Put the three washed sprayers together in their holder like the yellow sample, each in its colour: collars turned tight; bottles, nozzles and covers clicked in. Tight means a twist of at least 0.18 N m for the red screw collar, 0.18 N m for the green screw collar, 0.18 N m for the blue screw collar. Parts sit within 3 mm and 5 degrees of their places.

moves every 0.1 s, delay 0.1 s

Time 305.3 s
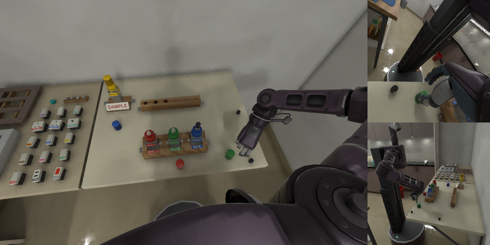C557 R559646307499600500449499414032t513517604i520562605m506562606r492534555l482533549e600561289 E481558

R528536490501488499500
R513534495500492499500e489511514
R503522498e490507513
hold
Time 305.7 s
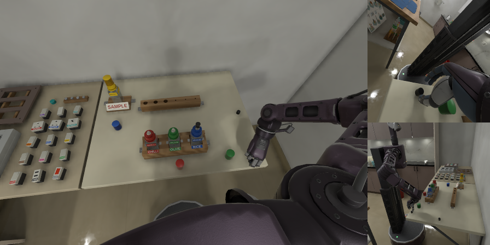C557 R569660304500600499463499407032t513517604i520562605m506562606r492534555l482533549e598565291 E481558

hold
hold
R500506500t500505500i500495500m499494500
R499511500
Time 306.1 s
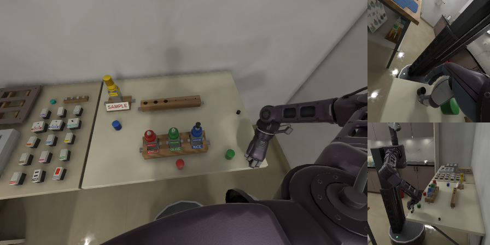C557 R569661304500600500463500407032t513517604i520562605m506562606r492534555l482533549e597566292 E481558

R499510500i500495500m500494500
R499505500t500504500i500495500m500494499
Rt500503500i500495500m500494500
R499500499501499500500t500503500i500495500m500495500
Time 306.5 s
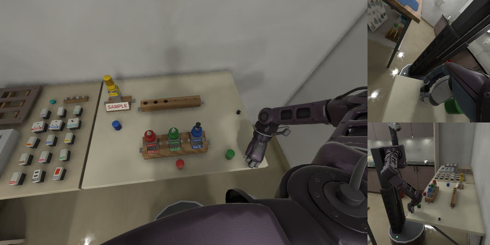C557 R569665304500600500463500407019t513523604i520555605m505554605r492534555l482533549e595568294 E481558

Rt500503500i500495500m500495500
R499500500500500500500t500504500i500495500m500494500
Rt500499500i500494500m500500499
Ri500494500
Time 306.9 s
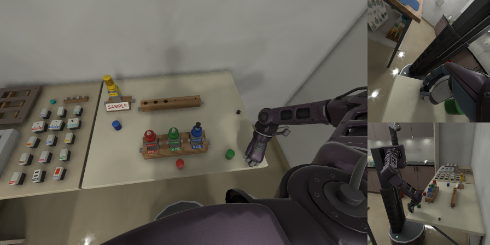C557 R569665304500600500463500407013t513524605i520549606m505549606r492534555l482533549e595568294 E481558

Rt500504499i499499499m500497499
Rt501511498i499498499m500494499r500500499
Rt501512497r500500497l501500498
Rt501512497i499496498m500494498
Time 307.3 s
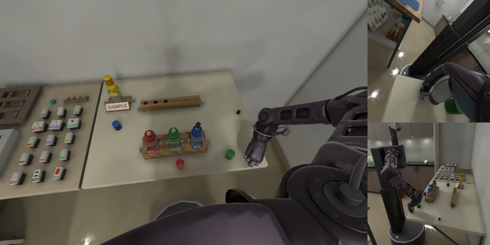C557 R569665304500600500463500407012t513524605i520548606m505549606r492534555l482533549e595568294 E481558

Ri499495498
R498492500t500509498i499496498r500500498l501500498
R495479500500502500500t500508498i499497499r500500498
R486468502500504500500t500507498r500500498l500500498
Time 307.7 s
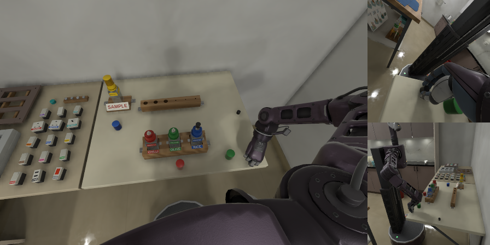C557 R569663304500600500463500407011t513525605i520548605m506549606r492534552l483533547e596567293 E481558

R472464505500505500500i499498500m499495498r500501498
R461465507500506500500l500501499
R456466509500506500500i500497499
R454467510500507500500
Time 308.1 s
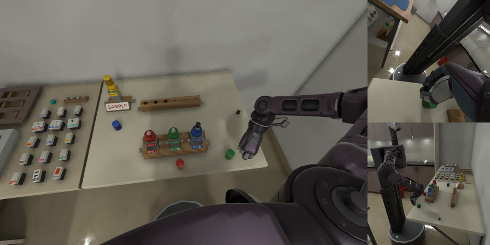C557 R557649306500600500456500410012t513524604i520548606m505549606r492534550l482534545e598563291 E481558

R453468510500507500500
R454468509500507500500e488492517
R454468509499506500500
R454468509499507500500
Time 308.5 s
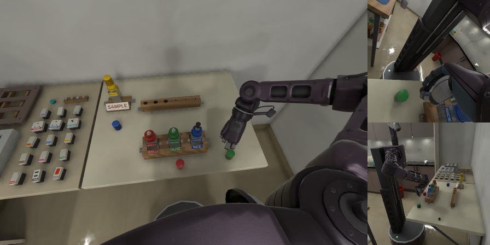C557 R537634311501600501447501415012t513524604i520548605m505549606r492534550l482534545e593559298 E481558

R454468509500507500500
R454468509500507501500
R453467509500507501500
R453468509500507500500i499498499m500494497r500501500e475488522
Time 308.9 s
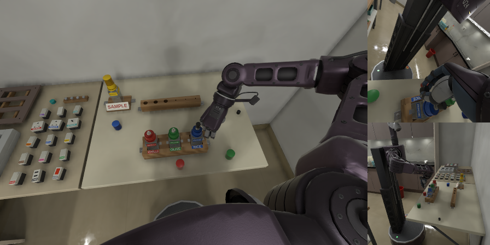C557 R521623315500600500440500420011t513524604i520548605m505549606r492534550l482534545e588557305 E481558

R453469508500506500500e473486521
R451473509500506501500e469486521
R449480510500507501500
R455497509500507500500
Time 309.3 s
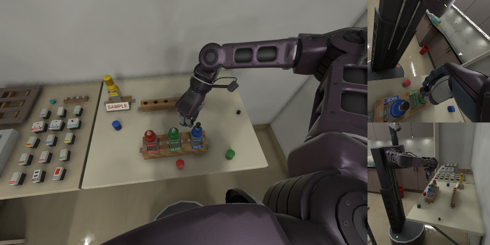C557 R502611319500600500433500426012t513524604i520548605m505548606r492535550l482534545e576552314 E481558

R465518507500506500500
R479532503501505500500
R491534501
R498524499
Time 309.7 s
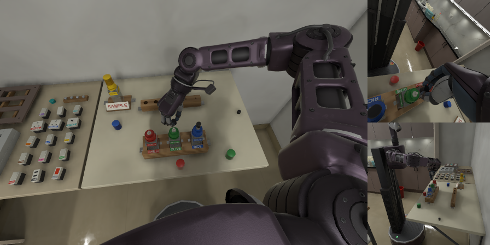C557 R490618321501600500428501431012t513524604i520548605m505548606r492535550l482534545e565554320 E481558

R500512498
hold
hold
hold
hold
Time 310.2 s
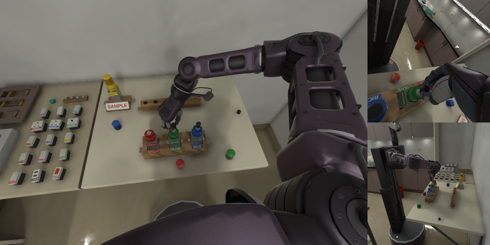C557 R489623321501600501427501431012t513524604i520548605m505548606r492535550l482534545e563557320 E481558

R500502499499500503500
R499504498499500504500
R499504498e502502499
R499502499500500501500e500498500
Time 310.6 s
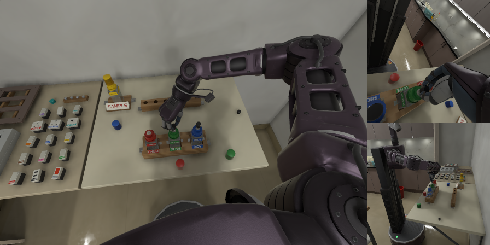C557 R489624321497600500427498431012t513524604i520548605m505548606r492535550l482534545e564559320 E481558

hold
hold
hold
Rt500504500i500499500m500497499
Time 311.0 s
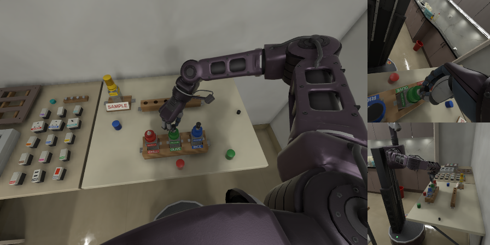C557 R489625321497600499427497431012t513524604i520548605m505548606r492535550l482534545e564559320 E481558

Rt500499500i500499500m500499500
Rt500498500i500502500m500502500
Rt500496500i500505500m500504500
Rm500504500
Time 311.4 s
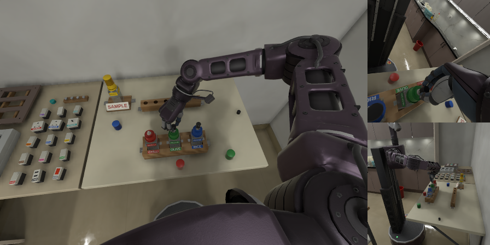C557 R489625321497600499427497431015t513522605i520549605m505549606r492535550l482534545e564559320 E481558

Rt500499500i500505500m500505500r500500501
Rt500502500m500504500r500499502l500500501
Ri500503500r500499504l500500503
Rt500503500r500499504
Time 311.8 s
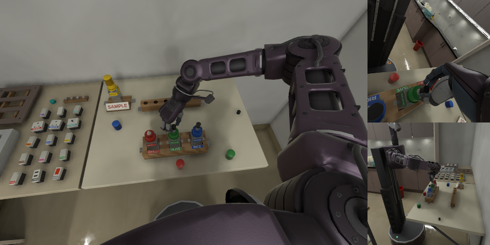C557 R489625321497600499427497431021t513521605i520555605m506555606r492534552l482534546e564559320 E481558

Ri500501500l500500502
Rl500500501
Rr500500501l500500501
hold
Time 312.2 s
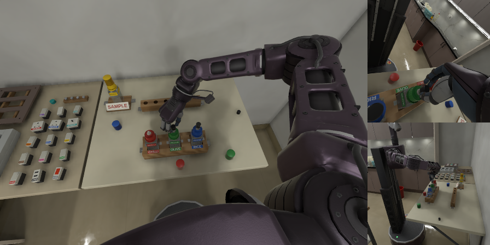C557 R489625321497600499427497431020t513523605i520556605m506556606r492534554l482534548e564559320 E481558

hold
Rl500499501
R499500498
hold
hold
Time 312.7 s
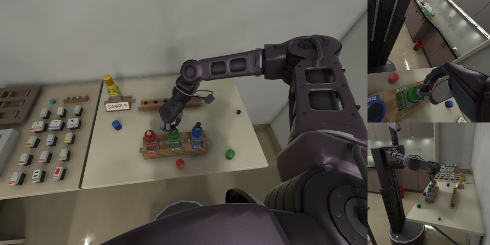C557 R489625321497600499427497431020t513523605i520556605m506556606r492534555l482533550e564559320 E481558

hold
Rt500502499i500499500m500498499
Rt500506499i500495500m500494499
hold
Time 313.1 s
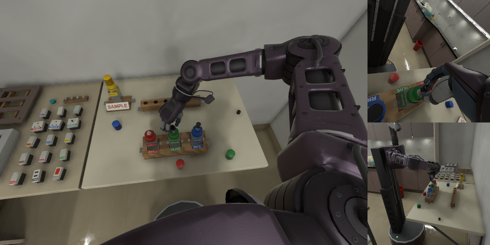C557 R489625321497600499427497431018t513524604i520555605m506555605r492534555l482533550e564559320 E481558

Rt499502500i500495500m500497500
Rt499499500i500495500m500501500
Ri500495500
R500500499t500503499i499499499m500498499
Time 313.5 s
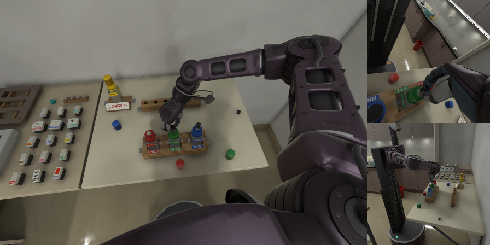C557 R489625321497600499427497431014t513525605i520550606m506553606r492534555l482533550e564559320 E481558

Rt501508498i499499499m499496499r500500499l501500499
Ri499500499r500500498l501500498
Rt501506499
Ri500498499m500497499r500500498l500500498
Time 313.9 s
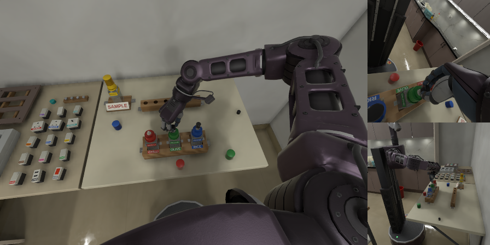C557 R489625321497600499427497431013t513526604i520550605m505552605r492534554l482533549e564559320 E481558

Rr500500498
Rl500501499
hold
hold
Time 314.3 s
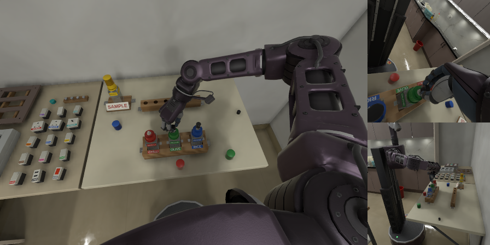C557 R489625321497600499427497431013t513526605i520550605m505552605r492534552l482533547e564559320 E481558

R499498499
R499497499499500500500
R500498500495500501500
R501500501492500500500
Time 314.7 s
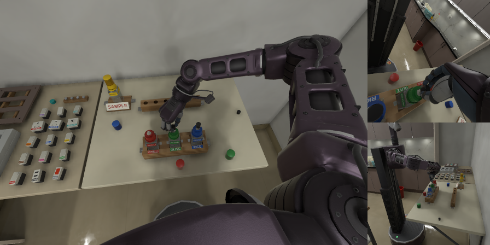C557 R489624321496600498427496431012t513526605i520550605m505552605r492534552l482534547e564559320 E481558

R501501501493501500500
R500501500
R499501499500500500500
hold
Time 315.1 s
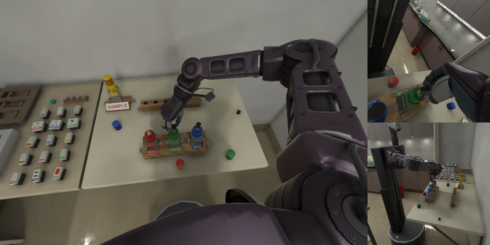C557 R490624321496599491427491432012t513526605i520550605m505552605r492534552l482534547e564561320 E481558

hold
Rt500505499
Rt500502499i500499500m500499499
Rt500499500i500501500m500501500
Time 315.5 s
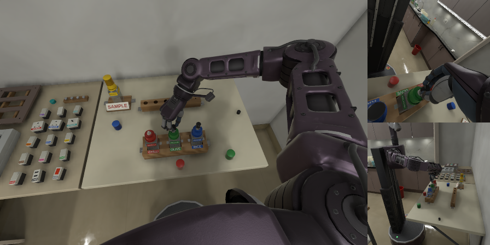C557 R490625321496600491427491432013t513526605i520550605m505552605r492534552l482534547e564561320 E481558

Rt500498500i500503500m500503500
Rt500497500i500503500m500503500
hold
Rt500499500i500503500r500500501l500500501
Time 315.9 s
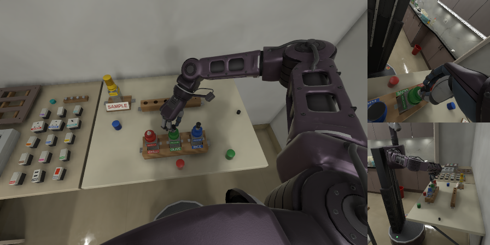C557 R490625321496600491427491432017t513524605i520552605m505554605r492534552l482534547e564561320 E481558

Rr500500502l500499502
hold
Rr500500502l500499502
hold
Ri500501500r500500502l500500501
Rt500494500i500507500m500506500l500500501
R499497499
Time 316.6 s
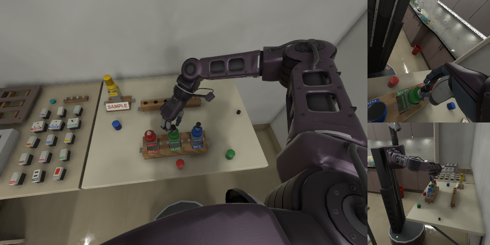C557 R490625321496600491427491432020t513523605i520555605m505555605r492534555l482533549e564561320 E481558

R499494499
R500490499
R501488499500502500500
R503485501500505500500
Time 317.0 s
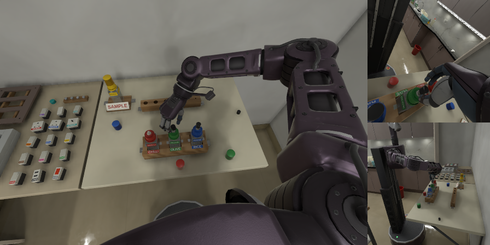C557 R490622321496600491427491432032t513517605i520562605m505561605r492534556l482533550e565559320 E481558

R509486504500507500500
R519495510501510499500
R529506516501513499500e527499486
R538516521501517499500e530501483
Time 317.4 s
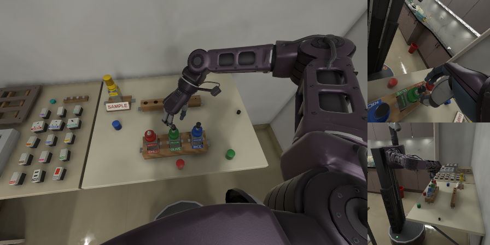C557 R494618324496600492421492439032t513517605i520562605m505561605r492534556l482533550e570558317 E481558

R544522525501519499500
R547524527502520499500
R547524527502520499500
R546524526501520498500
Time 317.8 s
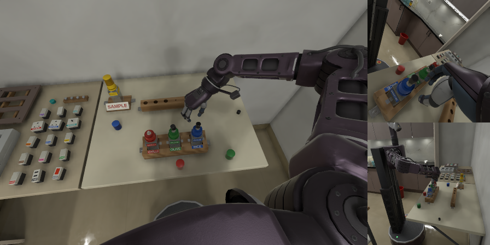C557 R511626333495600495408493461032t513517605i520562605m505561605r492534556l482533550e581559310 E481558

R547524527501521498500
R547524528502521498500e513505487
R547524527502521498500e510505489
R546524527501520498500e505508493
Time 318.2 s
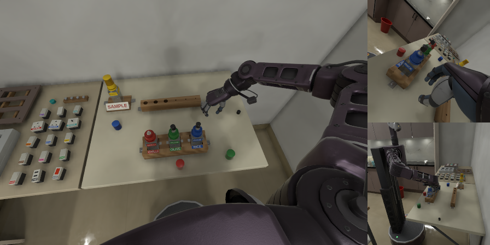C557 R530636345496600497401495488032t513517605i520562605m505561605r492534556l482533550e588563303 E481558

R546524527501520498500e502511496
R547524528501521498500e499513498
R546523527501521498500e497518499
R546523528501521498500e493524499
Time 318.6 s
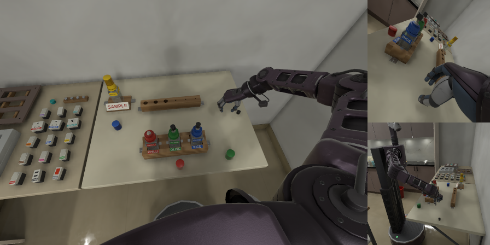C557 R552647357497600499402498521032t513517605i520562605m505561605r492534556l482533550e589569301 E481558

R542524525501519498500e488528502
R530527517501514498500e484531504
R516528510501510499500e482530503
R505519503500505499500
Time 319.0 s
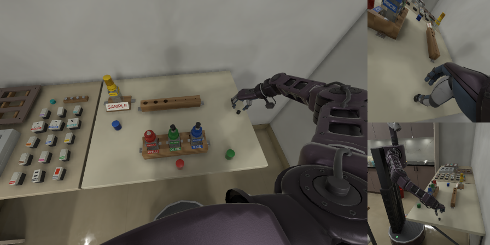C557 R566656365499600500409499542032t513517605i520562605m505561605r492534556l482533550e585578302 E481558

hold
hold
hold
R499499499
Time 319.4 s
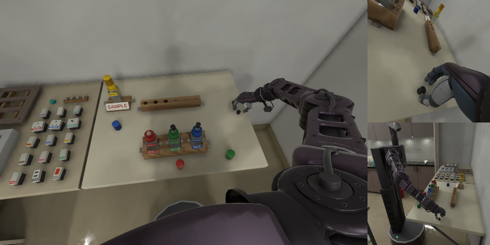C557 R568661366500600500411500546032t513517605i520562605m505561605r492534556l482533550e582582303 E481558

R499501499t500506500i500496500m500495500
R498506499
R498510499i500496500m500495500
R498509499t500505500i500496500m500495500
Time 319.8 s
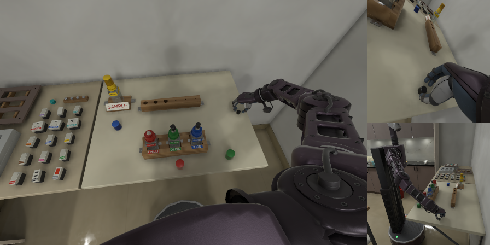C557 R568663366500600500411500545023t513522605i520558605m505557605r492534556l482533550e580584303 E481558

R499505499t500504500i500496500m500495500
Rt500504500i500496500m500495500
R499499499500499500500t500504500i500496500m500495500
Rt500501500i500496500m500499500
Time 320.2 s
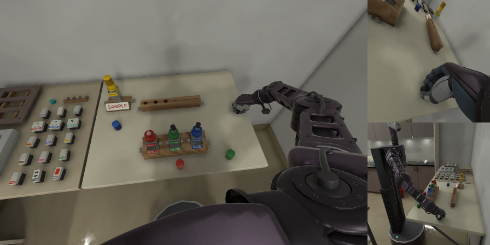C557 R568665366500600500411500545014t513526605i520553605m505552606r492534556l482533550e578586304 E481558

R499499499500500500500t500500499i500496500
Ri500496500
Rt500503499i499500500m500498499
Rt500509498i499499499m500496498r499500499l500500499
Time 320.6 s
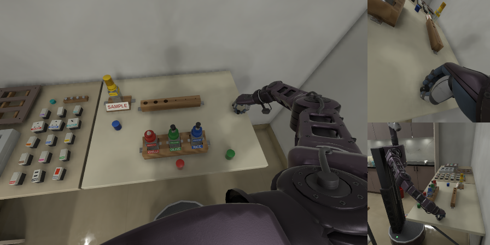C557 R568665367500600500411500545014t513525604i521550605m505552606r492534556l482533550e578586304 E481558

Rt501510498i499498499m500495498r500500497l501500498
Rt501510498i499496499
Rm500495498l501500498
Rr500500498l500500498
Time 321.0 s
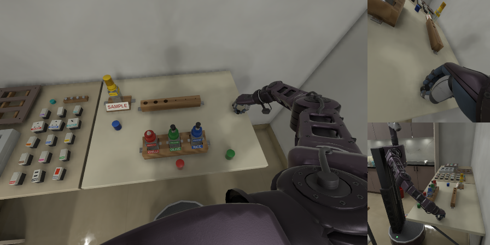C557 R568665366500600500411500545012t513527604i520551605m505551605r492534553l483533548e578586304 E481558

R499490499501498500500t500508498r500500498l500500498
R498476498501495500500t500506498i500497499m500496499r500500498l500500498
R491462495500492500500r500500498
R482455490500489500500t500505499i500498499l500501499
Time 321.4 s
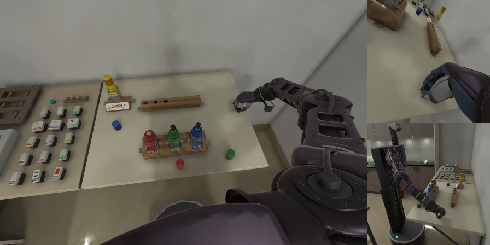C557 R566657366500600501408500540012t513527604i520551605m505551606r492534551l482533546e584580302 E481558

R472455485500487500500r499501499
R463460481500486500500t500506498
R457468478499485500500t500507498
R453474477499485500500r500501499
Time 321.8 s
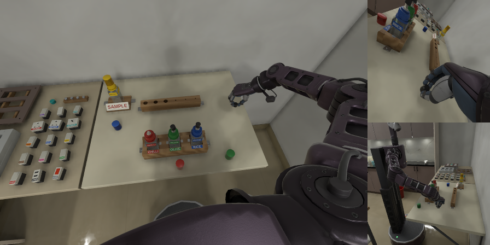C557 R555642361500600501403500524012t513527604i520551605m505551606r492534550l482534545e590571299 E481558

R451478476500486501500
R450480476500486501500
R449481475500486501500
R450483475499486500500t500505499
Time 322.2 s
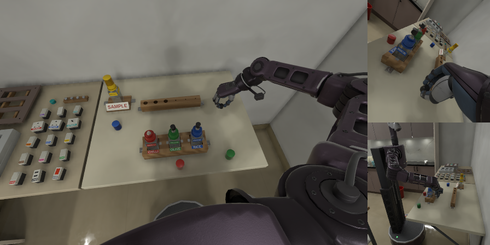C557 R533633350500600501400500502012t513527604i520551605m505551606r492535549l482534545e591567300 E481558

R450483475499486500500t500504499m500497498r500500501
R450483476500486500500e485498515
R450482476500486501500l500500501e482497517
R450482475500486500500i500499500r500500501e478497519
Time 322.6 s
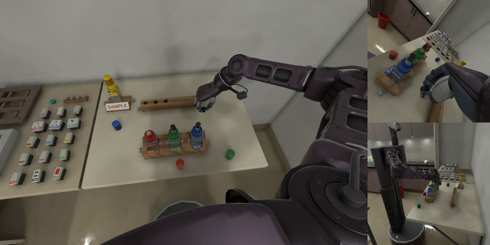C557 R516627342500600501401500485013t513526605i520551605m506551605r492535550l482534545e587567304 E481558

R450482475500486500500e475498520
R450482475500486500500e471498521
R450483475499486500500e467499521
R449483475499486501500e463498521
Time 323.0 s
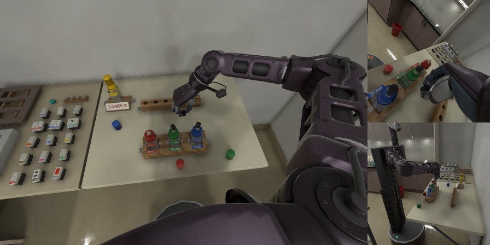C557 R496620333500600501406500466013t513526605i520551605m506551605r492535551l482534546e577566312 E481558

R450483475500486501500
R450484475500486500500
R454494477500486500500
R460510480500487500500
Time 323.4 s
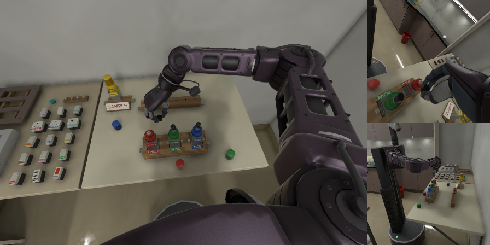C557 R476613323500600500415500448013t513526605i520551605m506551605r492535551l482534546e561565321 E481558

R473522486500490501500
R488527493
R498521497t501506499i499498499e496508499
R501510499500500500500t501505499m499497499e498501500
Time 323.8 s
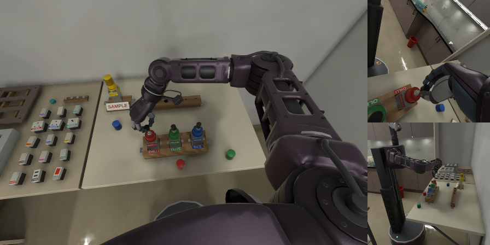C557 R467622319500600500421500438013t513526605i520551605m506551605r492535551l482534546e549570323 E481558

hold
hold
R498502499500500499500
R498504499500500498500
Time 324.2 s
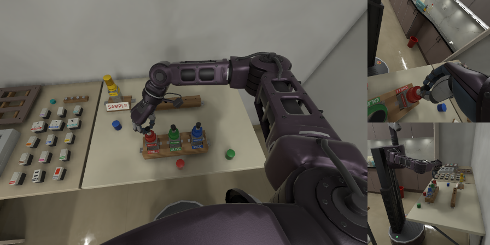C557 R467623319500600500421500438012t513526605i520551605m505551605r492535551l482534546e548571323 E481558

R498504499
R499502498
hold
hold
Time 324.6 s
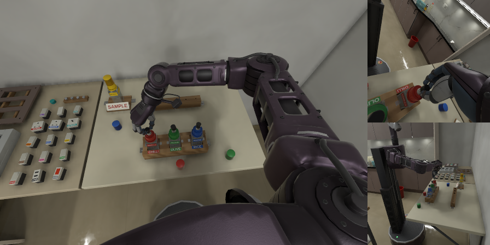C557 R467625319501600500421501438012t513526605i520551605m505551605r492535551l482534546e547571323 E481558

hold
R499499499
R499498499499500500500
R500498499498500499500t499505499
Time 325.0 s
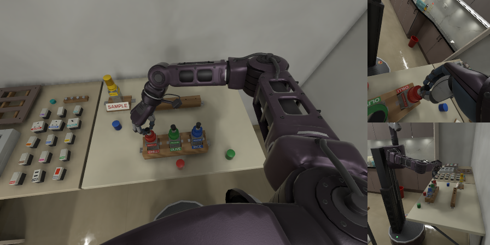C557 R467625319501600499421501438012t513526605i520551605m505551605r492535551l482534546e547571323 E481558

R501500499498500498500
hold
R499501499
R499501499
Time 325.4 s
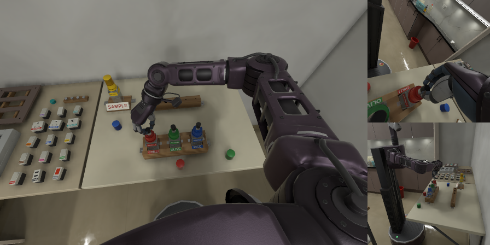C557 R467625319503600497421501438012t512526605i520551605m505551605r492535551l482534546e546571323 E481558

hold
hold
Rt500504499i500499500m500498500
Rt500501500m500499500
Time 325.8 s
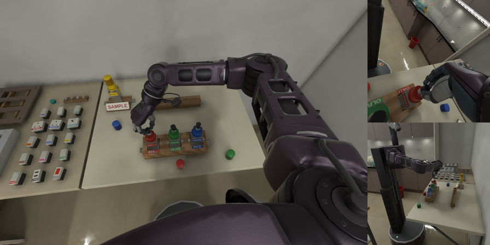C557 R467625319503600497421501438013t512526605i520551605m505551605r492535551l482534546e546571323 E481558

Rt500499500i500501500m500501500
Rt500497500i500503500m500503500
Rt500497500i500504500
Ri500503500
